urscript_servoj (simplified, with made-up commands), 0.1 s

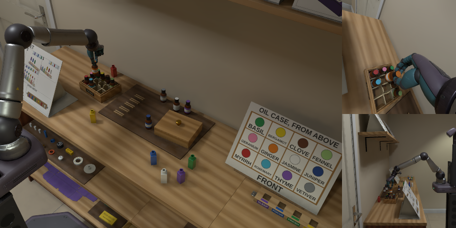R joints -27 45 -28 74 -122 -43 116, 680 183 177, 0 0 -100, 77 64 0, 14, tips 16 31 124, 24 61 125, 6 59 125, -10 43 56, -22 42 51. Torso joints 724. Base. Camera -330 -1042 1207, 60 43 -67, 59 -80 2
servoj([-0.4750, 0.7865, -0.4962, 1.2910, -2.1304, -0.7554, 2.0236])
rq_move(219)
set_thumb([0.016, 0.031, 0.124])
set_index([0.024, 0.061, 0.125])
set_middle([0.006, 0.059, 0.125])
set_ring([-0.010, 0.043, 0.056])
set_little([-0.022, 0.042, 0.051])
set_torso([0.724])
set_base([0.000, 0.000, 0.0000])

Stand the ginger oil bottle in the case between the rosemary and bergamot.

servoj([-0.4705, 0.7913, -0.4853, 1.3013, -2.1137, -0.7366, 2.0016])
rq_move(255)
set_thumb([0.016, 0.045, 0.119])
set_index([0.022, 0.054, 0.123])
set_middle([0.006, 0.051, 0.122])
set_little([-0.021, 0.042, 0.051])
set_base([0.000, 0.000, 0.0001])
